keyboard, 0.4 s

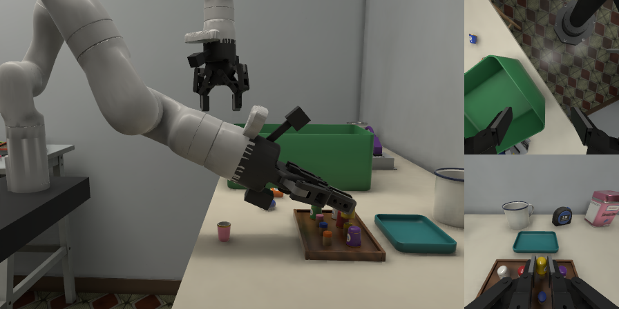R 147 169 561, 91 40 -4, -5 0 -100, 17. L -27 65 957, 1 100 -8, -80 6 60, 85. Camera 232, 0 19 98, 100 0 0

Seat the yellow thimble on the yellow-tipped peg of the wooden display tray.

R> a1 f9 l1 x6
